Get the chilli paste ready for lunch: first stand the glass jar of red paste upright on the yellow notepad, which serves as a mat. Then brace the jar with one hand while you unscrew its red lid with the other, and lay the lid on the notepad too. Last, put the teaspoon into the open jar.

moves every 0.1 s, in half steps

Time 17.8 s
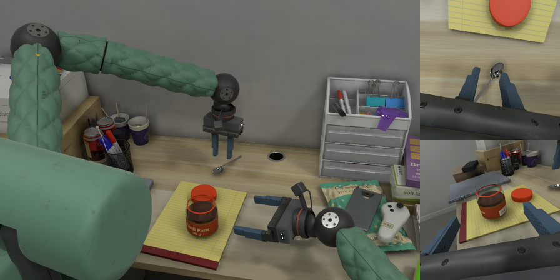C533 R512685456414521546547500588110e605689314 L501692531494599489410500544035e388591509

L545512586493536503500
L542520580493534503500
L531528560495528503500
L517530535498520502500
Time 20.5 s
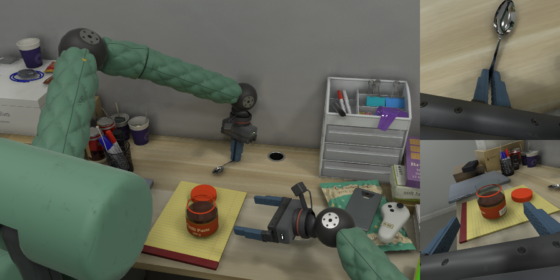C533 R512685456414521546547500588110e605689314 L510710549488598486426500568007e411597514

L510448473507516493500
L517440460510528489500
L518442452512532486500
L516446450510534485500
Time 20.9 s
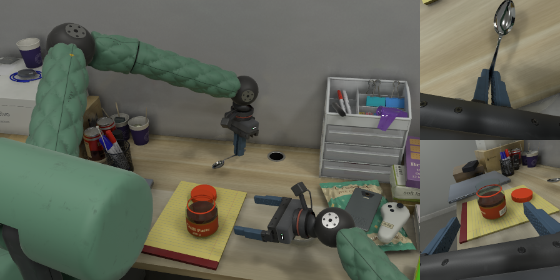C533 R512684456414520546547500588110e605689314 L513700542494600495439500579007e404593512

L513450445508534485500
L511452443508532485500
L508452438509532483500
L506452436507532483500
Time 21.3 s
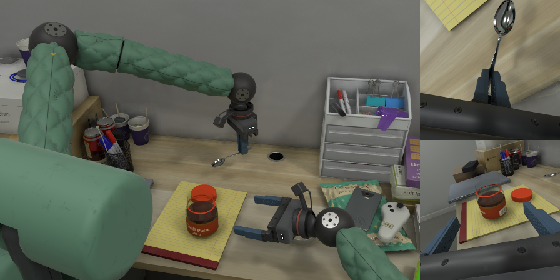C533 R512685456414521546547500588110e605689314 L515690531505600502460500592007e394592510

L504454436505532483500
L500456435505534483500
L496458435505534483500
L496458435503534482500
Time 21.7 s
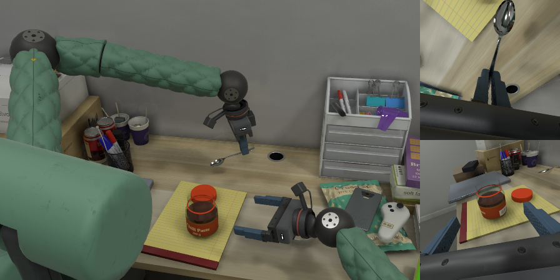C533 R512685456414521546547500588110e605689314 L516681518518598503483500599007e383596509

L494460434501534482500
L492462434499532482500
L488462433499532482500
L487462433497534481500
